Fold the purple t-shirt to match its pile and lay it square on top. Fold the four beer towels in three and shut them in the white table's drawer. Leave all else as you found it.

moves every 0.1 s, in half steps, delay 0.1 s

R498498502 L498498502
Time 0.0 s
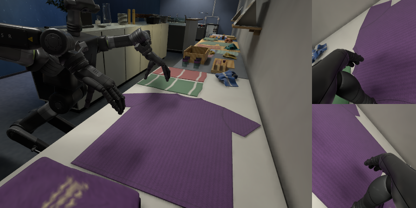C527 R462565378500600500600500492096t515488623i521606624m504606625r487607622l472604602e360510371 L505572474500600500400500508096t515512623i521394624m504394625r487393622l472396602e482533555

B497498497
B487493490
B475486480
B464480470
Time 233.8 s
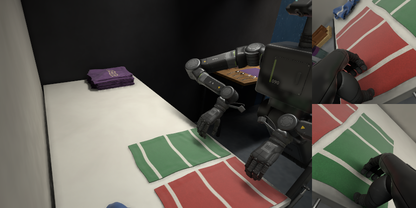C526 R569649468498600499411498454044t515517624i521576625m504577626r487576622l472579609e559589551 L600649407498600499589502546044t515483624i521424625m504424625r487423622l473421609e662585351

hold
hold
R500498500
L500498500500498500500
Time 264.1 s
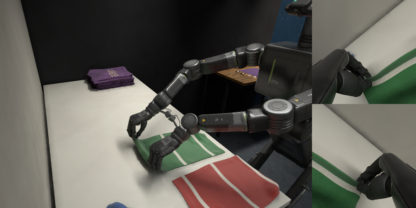C526 R477646459475596487415472456000t515538625i521551626m504552626r487547622l472549610e554585538 L500646413475596487585528545001t517464625i522448626m503448626r487453622l472451609e607586407

R532468515 L533468511500500500500
R537472518 L539472514
R541476520 L544476517
R545478522 L548478519
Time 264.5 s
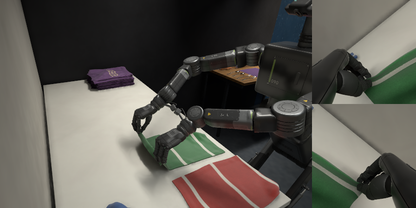C526 R483640462475596487415472456000t515538625i521551626m504552626r487547622l472549610e555582546 L506640416475596487585528544001t517464625i522448626m503448626r487453622l472451609e609582398

R549482523 L548482519
R548488525 L550488521
R547494523 L547494520e510496478
R545502522 L547502520
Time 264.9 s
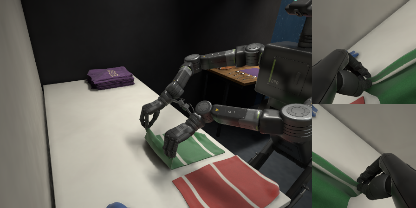C526 R492636467475596487415472456000t515538625i521551626m504552626r487547622l472549610e557581555 L515636420475596487585528544001t517464625i522448626m503448626r487453622l472451609e612582391

R545510522 L547508520
R545516522 L547516520
R545520522e515500527 L544518517
R541522520 L541520517
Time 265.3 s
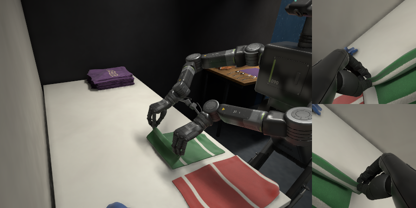C526 R501638471475596487415472456000t515538625i521551626m504552626r487547622l472549610e561582561 L524638425475596487585528544001t517464625i522448626m503448626r487453622l472451609e615583387

R537524518 L538524517
R534528518502500499500 L534530515500500497500
R530530516 L532532512
R526530512503500497500 L526530509502500496500e504512502
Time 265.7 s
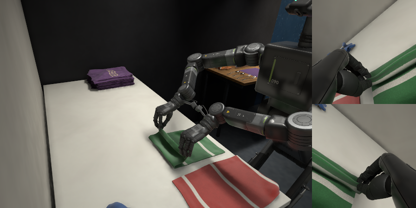C526 R508644475475596487415472456000t515538625i521551626m504552626r487547622l472549610e563583566 L532644429475596487585528544001t517464625i522448626m503448626r487453622l472451609e617587387

R521528509503500497500 L522528507e501508502
R514522507502500496500 L515520505
R510516505 L511516504502500499500
R505508503 L506506500502500499500
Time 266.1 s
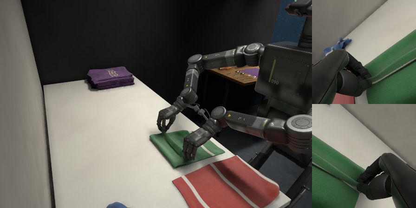C526 R512650477477597489414475456000t515538625i521551626m504552626r487547622l472549610e565585567 L536650431477597488586526545001t517464625i522448626m503448626r487453622l472451609e617590387

hold
R503500500
hold
hold
R503498500502500499500t504532485i498482492m500492496r500503500l500502500 L502496499500500497500t502468485i497518492m502508496r500497500l500498501
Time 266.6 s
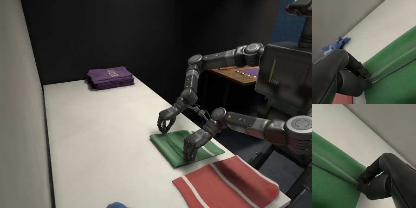C526 R513651478478597489414475456000t515538625i521551626m504552626r487547622l472549610e565586567 L537651431478597489586525545001t517464625i522448626m503448626r487453622l472451609e618591387

R503498500503500497500t501512495i499498498m500505499r499511501l498511501 Lt500487494i499500499m501496499r499489501l498490502
R503498500503500495500t500488500i500517500m500514500r499520501l499523501 L502496499502500496500t498509499i499485500m500483500r499479502l499479501
R503498500505500493500t500479500i500522499m501518500r499522500l500523500 L502496499503500495500t497518499i499480500m500478500r500479500l501475500
R503498500505500493500t500477500i500521499m501516500r501514499l501514499 L502496499505500493500t497522500i498481499m500481499r501487499l502483499
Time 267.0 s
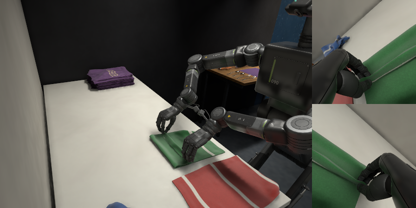C526 R513651478481598490413478455010t515535624i521560626m504560625r487561623l470565611e565585567 L537651431481598489586522545011t517465623i522440626m504437625r486438623l470436611e617590388

R503498497505500493500t500487500i500512499m500512500r501509499l502507499 L503496500505502493500t499514501i499487499m500491500r501492498l501491499
R503498497503500492500t500497500i500503500r501506500l501505499 L502496499503502492500t500504501i500495500m500498500r500494499
R503498497502500493500 L502496499503500492500i500499500l500498499
R503496500503500495500 L501498502505500493500
